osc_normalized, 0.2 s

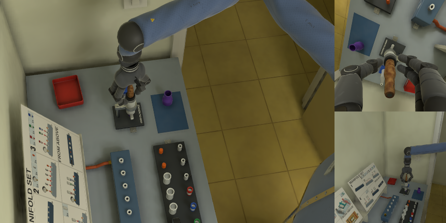R 855 -100 963, 0 0 -100, 52 85 0, 38, tips 0 -31 176, 15 29 178, -15 30 178. Base. Camera 364 720 2558, 19 -45 -87, -88 -47 5

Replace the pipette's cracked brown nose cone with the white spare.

[-0.001, 0.003, 0.003, 0.002, 0.001, -0.564, 0.50, 0.000, 0.000, 0.000, 0.000, 0.000, 0.000, 0.000, 0.000, 0.000, 0.000, 0.000, 0.000]
